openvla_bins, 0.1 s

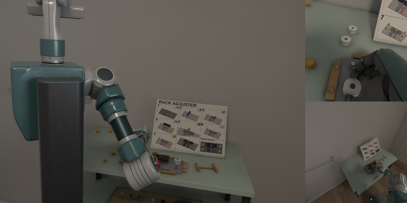R -112 262 1297, -43 81 40, 42 -21 88, 29, tips 15 22 124, 23 66 125, 6 65 125, -10 42 60, -22 40 55. Base. Camera 1478, 7 -97 -23

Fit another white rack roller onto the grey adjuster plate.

128 130 128 128 128 128 37 128 128 128 128 128 128 128 128 128 128 128 128 128 128 128 128 128 128
